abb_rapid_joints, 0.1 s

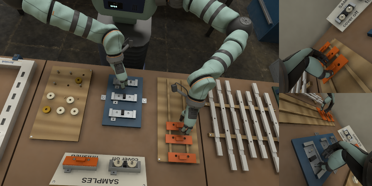R joints 120 40 -101 116 84 -66 107, 462 24 46, -9 -3 -100, 91 39 -9, 20, tips 12 23 104, 20 55 105, 6 56 105. L joints 84 72 -71 94 83 -68 72, 634 282 50, 0 -1 -100, -100 -3 0, 26, tips 12 -20 104, 20 -58 105, 5 -59 106. Torso joints 177. Camera 816 52 677, -44 8 -90, -5 99 11
T_ROB_R: MoveAbsJ [119.6,40.3,-101.3,115.5,84.0,-66.2,107.3], vmax, fine, tool0;
T_ROB_R: g_MoveTo 20.3;
T_ROB_R: Set_thumb [12.4,22.8,104.3];
T_ROB_R: Set_index [19.6,55.5,105.5];
T_ROB_R: Set_middle [5.7,55.9,105.4];
T_ROB_L: MoveAbsJ [84.1,71.8,-71.5,94.5,82.8,-67.9,71.6], vmax, fine, tool0;
T_ROB_L: g_MoveTo 25.9;
T_ROB_L: Set_thumb [12.1,-20.1,104.5];
T_ROB_L: Set_index [20.1,-58.5,105.2];
T_ROB_L: Set_middle [5.1,-58.8,105.6];
Set_torso [176.6];

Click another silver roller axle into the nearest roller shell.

T_ROB_R: MoveAbsJ [118.3,39.8,-101.9,115.1,82.0,-65.9,107.9], vmax, fine, tool0;
T_ROB_R: g_MoveTo 19.3;
T_ROB_R: Set_thumb [12.4,23.7,104.3];
T_ROB_R: Set_index [19.5,55.3,105.4];
T_ROB_R: Set_middle [5.8,56.4,104.6];
T_ROB_L: MoveAbsJ [84.1,71.5,-71.5,93.9,83.0,-67.8,71.2], vmax, fine, tool0;
T_ROB_L: g_MoveTo 26.3;
T_ROB_L: Set_thumb [12.2,-19.8,104.5];
T_ROB_L: Set_index [20.4,-58.8,105.2];
T_ROB_L: Set_middle [5.0,-58.9,105.5];
